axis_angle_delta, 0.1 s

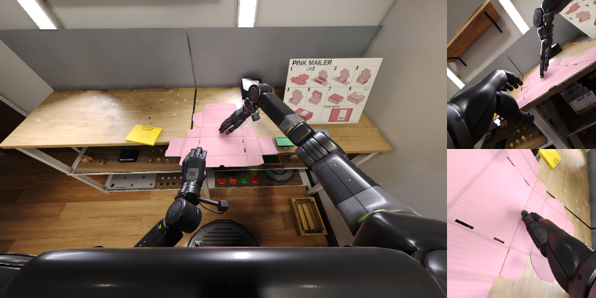R 569 -88 18, -2 -26 -97, 10 96 -26, 30, tips 55 104 74, 27 144 97, 5 154 102, -17 145 97, -39 121 88. L 354 78 78, 62 -3 -79, -79 3 -62, 74, tips 15 -3 125, 21 -92 125, 4 -92 125, -13 -92 121, -27 -92 108. Base. Head 0 54. Camera 76 1 587, 56 0 -83, 0 -100 0

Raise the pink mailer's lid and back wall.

right position: -0.1 0.3 0.6; rotation: -0.94 0.31 -0.14 2.9; gripper: 2.2; thumb: 0.0 0.0 0.0; index: 0.0 0.0 0.0; middle: -0.1 -1.6 1.4; ring: 0.0 0.0 0.0; little: -0.1 0.2 -0.3
left position: 0.2 0.2 0.1; rotation: 0.70 0.71 0.00 0.4; gripper: 7.4; thumb: 0.0 0.0 0.0; index: 0.0 0.0 0.0; middle: 0.0 0.0 0.0; ring: 0.0 0.1 0.0; little: 0.0 -0.1 0.0
base: 0.0 0.0 0.0
